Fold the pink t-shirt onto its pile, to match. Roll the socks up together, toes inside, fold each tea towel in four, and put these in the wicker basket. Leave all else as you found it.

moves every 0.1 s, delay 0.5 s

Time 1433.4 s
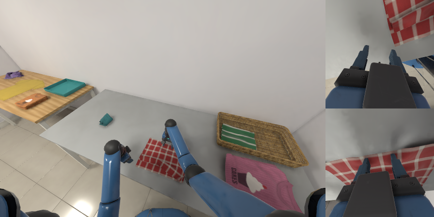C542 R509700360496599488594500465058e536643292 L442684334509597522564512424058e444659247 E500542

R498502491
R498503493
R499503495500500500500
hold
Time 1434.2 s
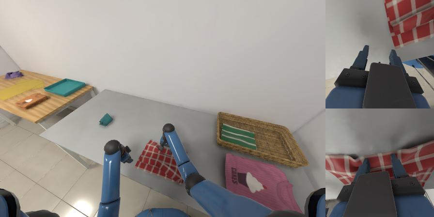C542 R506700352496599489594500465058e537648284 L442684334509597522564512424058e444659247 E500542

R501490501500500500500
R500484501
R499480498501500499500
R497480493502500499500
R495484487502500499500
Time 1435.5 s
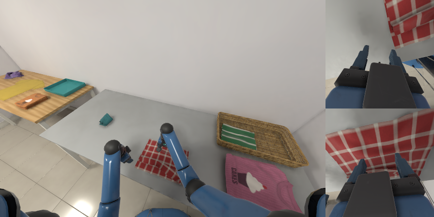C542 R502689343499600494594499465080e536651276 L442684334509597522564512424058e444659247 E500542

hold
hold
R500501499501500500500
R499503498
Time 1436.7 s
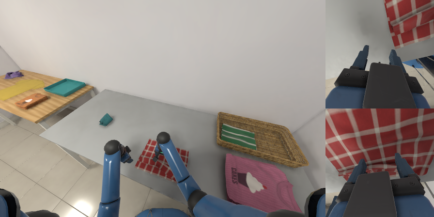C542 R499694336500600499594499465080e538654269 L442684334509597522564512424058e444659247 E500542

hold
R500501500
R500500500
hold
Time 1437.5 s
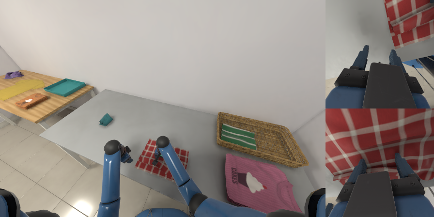C542 R499699335500600501594500465080e538655267 L442684334509597522564512424058e444659247 E500542

R500503500
hold
hold
hold
R500501498
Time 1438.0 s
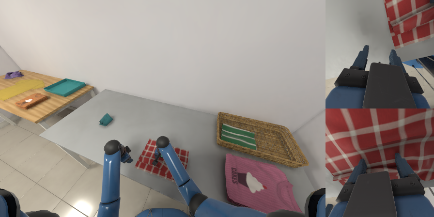C542 R499700335500600501594500465080e539655267 L442684334509597522564512424058e444659247 E500542

R499502496
R498503494
R497503492
R497503489
R497503488
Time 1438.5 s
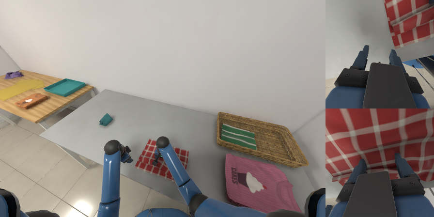C542 R499700335500600501594500465080e539655266 L442684334509597522564512424058e444659247 E500542

R496503487
R496503487
R496503487
R496503487
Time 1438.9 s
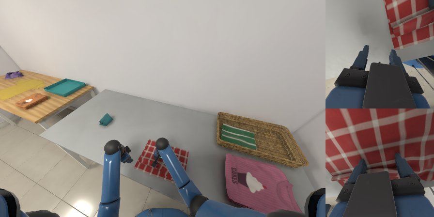C542 R497700331500600501594500465080e539655265 L442684334509597522564512424058e444659247 E500542

R496503487
R496503487500500500500
R496503486
R496503487
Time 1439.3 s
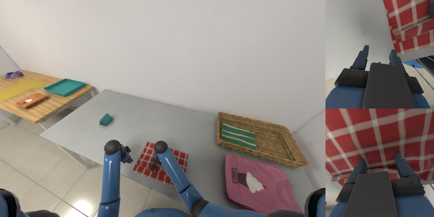C542 R496700327500600501594500465080e540656261 L442684334509597522564512424058e444659247 E500542

R497503489
R497503490
R498503492
R499503494
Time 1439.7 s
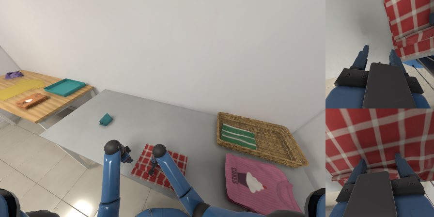C542 R494700322500600502594500465080e541657258 L442684334509597522564512424058e444659247 E500542

hold
hold
hold
R500503498
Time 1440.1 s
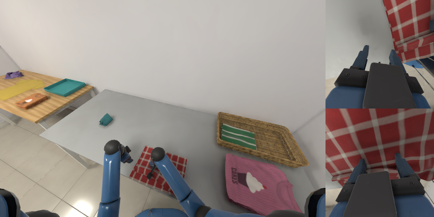C542 R492700318500600501594500465080e542657256 L442684334509597522564512424058e444659247 E500542

R499503496
R499502494
R498503492
R497503490500500499500
R496503488
R496503487500500500500
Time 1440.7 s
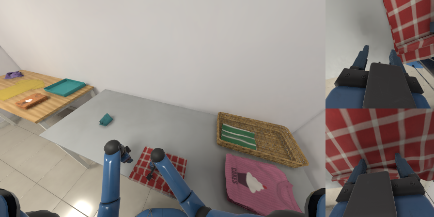C542 R492700317500600501594500465080e542657256 L442684334509597522564512424058e444659247 E500542

R496503486
R496503486
R496503487501500499500
R496503486
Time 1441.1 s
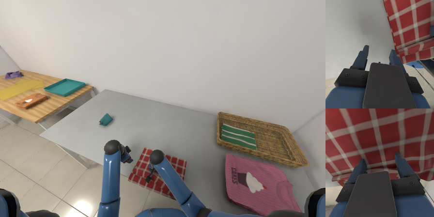C542 R490700313501600502594500465080e542658254 L441684334509597522564512424058e444659247 E500542

R496503486
R496503486
R496503487
R496503487
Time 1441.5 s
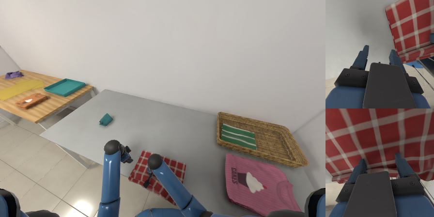C542 R488700308501600503594500465080e544658252 L441684334509597522564512424058e444659247 E500542

R497504489
R498503491
R499503493
R500503495
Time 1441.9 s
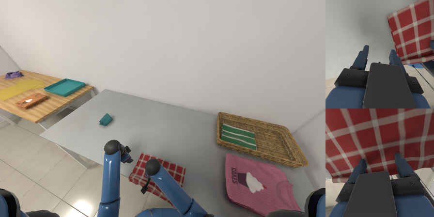C542 R487700303501600503594500465080e545658250 L441684334509597522564512424058e444659247 E500542

R500503497
hold
hold
hold
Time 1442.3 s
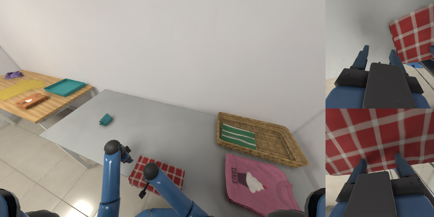C542 R485700299501600503594500465080e546658249 L441684334509597522564512424058e444659247 E500542

hold
hold
hold
hold
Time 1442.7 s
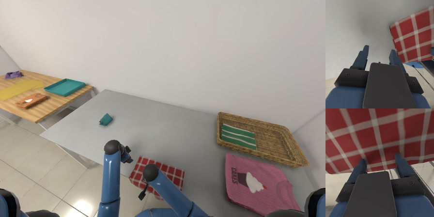C542 R485700298501600503594500465080e546659248 L441684334509597522564512424058e444659247 E500542

hold
hold
hold
hold
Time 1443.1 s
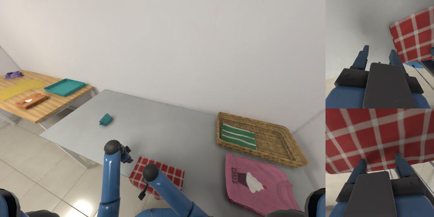C542 R485700298501600503594500465080e546659248 L441684334509597522564512424058e444659247 E500542

hold
hold
hold
hold
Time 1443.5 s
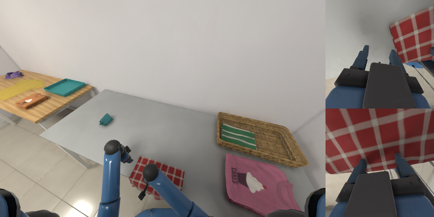C542 R485700298501600503594500465080e546659248 L441684334509597522564512424058e444659247 E500542

hold
hold
hold
hold
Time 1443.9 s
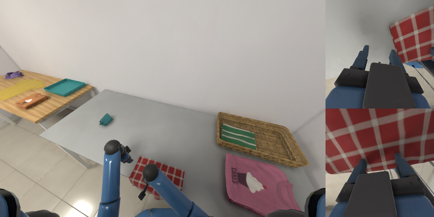C542 R485700298501600503594500465080e546659248 L441684334509597522564512424058e444659247 E500542

hold
hold
hold
R501503500
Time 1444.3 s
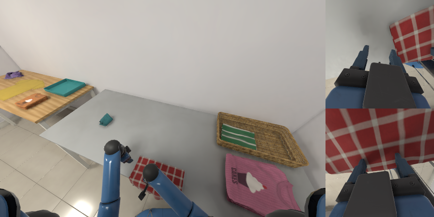C542 R485700298501600503594500465080e546659248 L441684334509597522564512424058e444659247 E500542

R501503501
R502503503
R503503505
R503503507
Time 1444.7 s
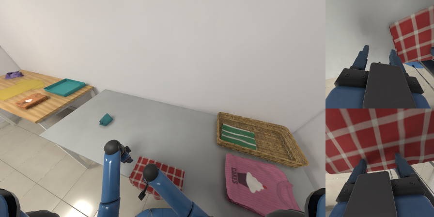C542 R485700298501600503594500465080e546659248 L441684334509597522564512424058e444659247 E500542

R504503509
R505503511
R505503511
R504502510
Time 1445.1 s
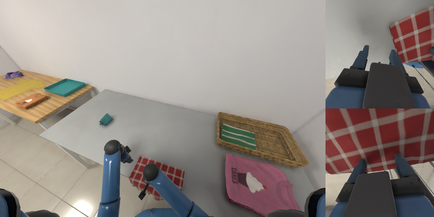C542 R486700299501600503594500465080e546658249 L442684334509597523564512424058e444659248 E500542

R504502510
R504502511
R505502511
R504502510500500500500
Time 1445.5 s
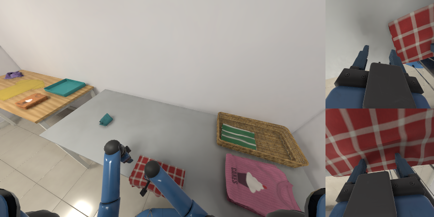C542 R487700303501600502594500465080e545658250 L442684334509597522564512424058e444659248 E500542

R504502510
R505503510
R505502510
R504502510
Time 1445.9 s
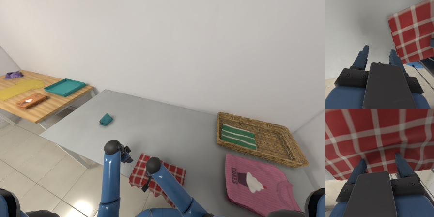C542 R488700307501600502594500465080e544658252 L442684334509597522564512424058e444659247 E500542

R503502509
R503502508
R503503506
hold
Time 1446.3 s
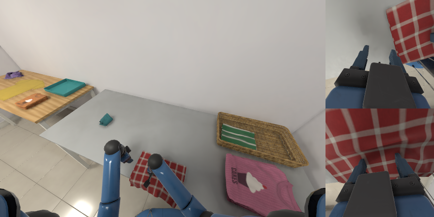C542 R490700311501600502594500465080e543658253 L442684334509597523564512424058e444659248 E500542

hold
R501503501
hold
hold
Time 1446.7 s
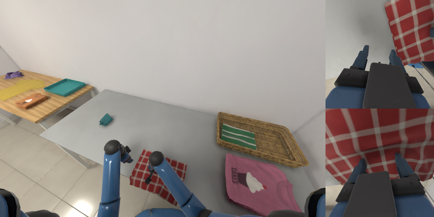C542 R491700314501600502594500465080e543658254 L442684334509597522564512424058e444659247 E500542

R501502501
R501500501500500499490
R501497501500500499490
R501491502501500500490
R501483503501500500489
R503481508
R507485518500501500500
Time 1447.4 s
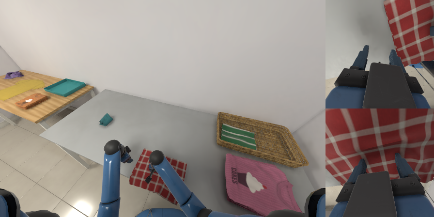C542 R491700315501600502594500465080e542658255 L442684334509597522564512424058e444659247 E500542

R510490525
R511493528499500500500
R511496528499500500500
R511500528498500501500
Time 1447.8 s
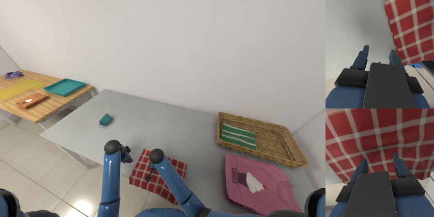C542 R492693318501600503594500465070e541657256 L442684334509597522564512424058e444659248 E500542

R510503526497500501500
R509504522498500501500
R507504517499500501500
R505504512499500500500
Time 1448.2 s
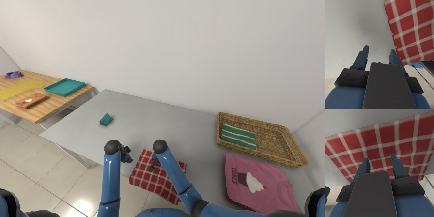C542 R497691329501600501594500465060e539655263 L442684333509597522564512424058e444659247 E500542

R502502507
R501501503500500500500
hold
hold
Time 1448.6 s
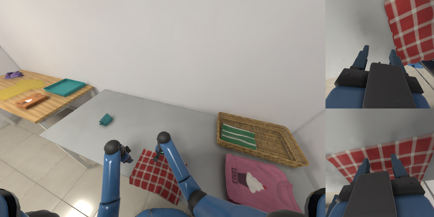C542 R501693338499600497594500465060e538653271 L442684333509597522564512424058e444659247 E500542

R500501499
R500504499499500500500
R499506498499500501500
R499507498499500501500
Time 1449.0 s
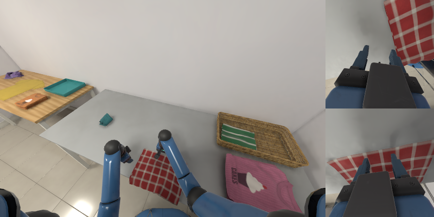C542 R501693340499600497594500465060e537653272 L442684334509597522564512424058e444659247 E500542

R500508498498500501500
R500508498
R499506498
R499504498499500501500
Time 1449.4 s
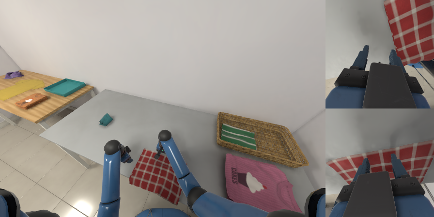C542 R501695339499600496594500465060e538653272 L442684334509597522564512424058e444659247 E500542

R500502499
R500501500500500500500
hold
hold
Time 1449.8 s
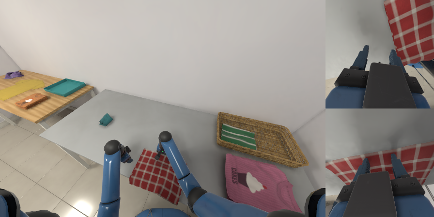C542 R501698338498600494594500465060e538653272 L442684334509597522564512424058e444659247 E500542

hold
R500501500
R500502499
R500503499
R500503500
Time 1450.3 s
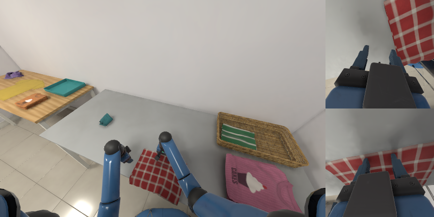C542 R501699338497600493594500465060e538653272 L442684334509597522564512424058e444659247 E500542

hold
hold
R501502501
R501502502
R502502505
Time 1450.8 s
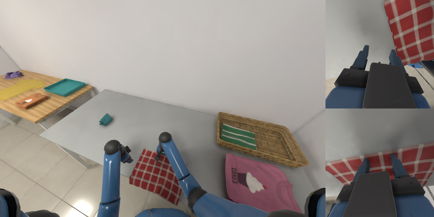C542 R501700338497600493594500465060e538653272 L442684334509597522564512424058e444659247 E500542

R504502508
R505503511499500500500
R505503514
R506503515499500501500
R506503514
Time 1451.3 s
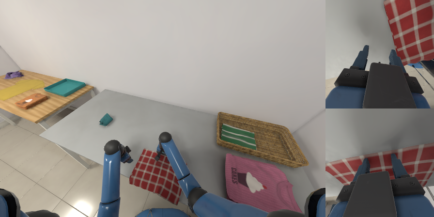C542 R501700339497600493594500465060e538653273 L442684334509597522564512424058e444659248 E500542

R506504514499500500500
R506504515499500500500
R506504515499500501500
R507504515
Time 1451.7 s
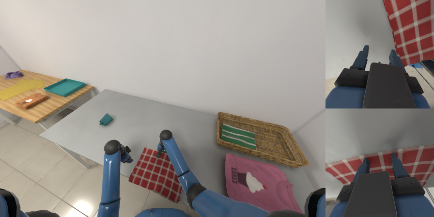C542 R503700344497600493594500465060e537651277 L442684334509597523564512424058e444659248 E500542

R507504515499500500500
R506504515
R506504515499500501500
R507504515
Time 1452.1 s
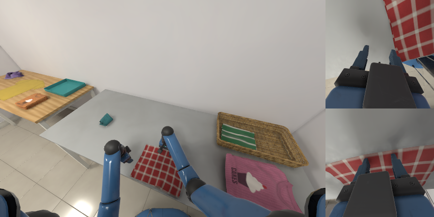C542 R505700351496600491594500465060e537649283 L442684334509597523564512424058e444659248 E500542

R507504515499500500500
R506504514
R506504514499500501500
R507505515
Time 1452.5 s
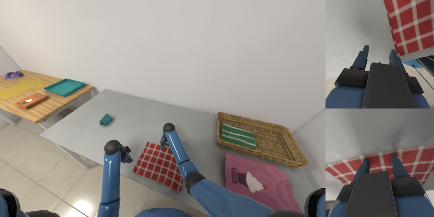C542 R507700356496599490594500465060e537646288 L442684334509597523564512424058e444659248 E500542

R506505514499500500500
R506505512
R505505510499500500500
R504504507
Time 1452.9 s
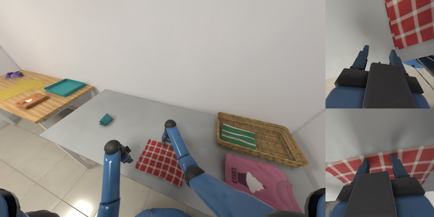C542 R510700363495599489594500465060e537642294 L442684334509597523564512424058e444659248 E500542

hold
R502504501
hold
hold
